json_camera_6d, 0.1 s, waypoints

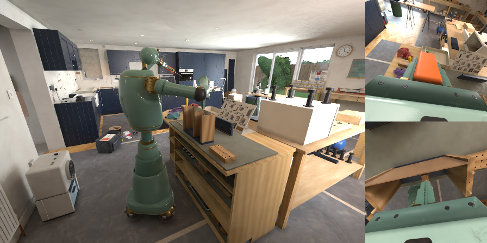R 170 -119 1267, 1 95 33, 42 29 -86, 0. L -146 -617 1789, 79 32 53, 44 30 -84, 42. Base. Camera 1431, -1 -95 -32
{"right": {"position": [0.170, -0.119, 1.267], "rotation": [0.908, -0.149, 0.392, 0.419, 0.290, -0.860], "gripper": 0.000}, "left": {"position": [-0.146, -0.617, 1.789], "rotation": [0.433, -0.896, -0.097, 0.443, 0.305, -0.843], "gripper": 0.042}, "base": [0.000, 0.000, 0.000]}

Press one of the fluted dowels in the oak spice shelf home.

{"right": {"position": [0.170, -0.108, 1.270], "rotation": [0.908, -0.146, 0.392, 0.418, 0.284, -0.863], "gripper": 0.005}, "left": {"position": [-0.145, -0.618, 1.788], "rotation": [0.435, -0.896, -0.095, 0.445, 0.305, -0.842], "gripper": 0.032}, "base": [0.000, 0.000, 0.000]}
